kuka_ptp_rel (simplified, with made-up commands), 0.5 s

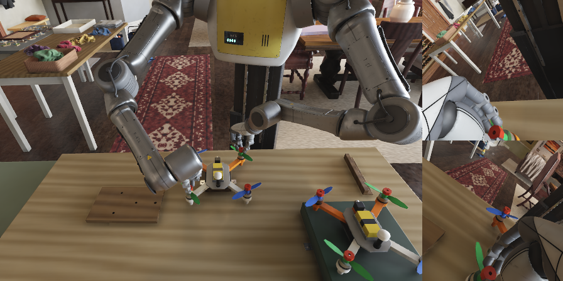R joints 59 24 -82 68 -89 96 36, 460 -83 907, 0 -1 -100, -94 -33 0, 15, tips 16 34 134, 26 66 135, 7 66 135, -11 43 69. L joints 49 39 -113 134 28 -41 -1, 202 22 907, 1 -1 -100, 51 86 0, 14, tips 16 -35 133, 25 -66 135, 7 -67 135, -11 -43 69. Torso joints 917. Base. Camera 975 221 1532, -74 -31 -59, -37 93 -3

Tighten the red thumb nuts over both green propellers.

R: PTP_REL {A1 -11.97, A2 11.09, A3 12.20, A4 9.36, A5 6.64, A6 -21.99, A7 41.35}
R: GRIP(0.0)
R: SET_thumb({thumb_x 0.9, thumb_y 10.2, thumb_z -3.6})
R: SET_index({index_x -1.8, index_y -6.1, index_z -2.3})
R: SET_middle({middle_x -0.8, middle_y -4.8, middle_z -1.8})
R: SET_ring({ring_x 0.0, ring_y 1.0, ring_z -5.4})
L: PTP_REL {A1 35.34, A2 -27.56, A3 -16.38, A4 -6.33, A5 48.88, A6 18.20, A7 -50.66}
L: GRIP(0.0)
L: SET_thumb({thumb_x 0.5, thumb_y -7.4, thumb_z -2.4})
L: SET_index({index_x -0.2, index_y 4.3, index_z -1.3})
L: SET_middle({middle_x 0.5, middle_y 4.0, middle_z -1.0})
L: SET_ring({ring_x 0.0, ring_y -0.6, ring_z -4.6})
SET_base({forward 0.0, left 0.1, turn_left 0.04})
